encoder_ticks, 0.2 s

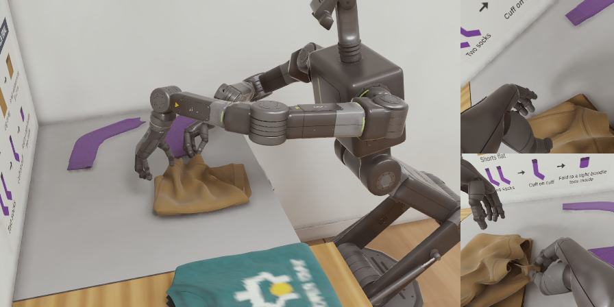R joints 40 52 -37 128 36 -61 91, 498 -138 845, 20 67 -72, 96 -30 -1, 0, tips 18 46 122, 23 58 127, 5 54 125, -13 48 122, -27 50 110. L joints 107 3 -95 53 84 -77 48, 635 -18 899, -29 2 -96, -96 6 29, 68, tips 15 -10 124, 21 -104 125, 4 -80 125, -13 -81 122, -27 -82 111. Torso joints 190. Base. Camera 799 1396 1746, -22 -84 -50, -96 29 -5
2499,2640,1622,3503,2462,1352,3083,0,18,46,122,23,58,127,5,54,125,-13,48,122,-27,50,110,3265,2080,965,2649,3008,1170,2591,68,15,-10,124,21,-104,125,4,-80,125,-13,-81,122,-27,-82,111,190,0,0,2048

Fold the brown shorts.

2498,2640,1622,3503,2463,1353,3083,0,21,81,99,19,29,112,5,42,118,-13,48,122,-27,51,110,3254,2029,971,2558,3019,1159,2548,63,15,-14,124,21,-104,125,4,-77,125,-13,-77,122,-28,-89,109,190,0,0,2048
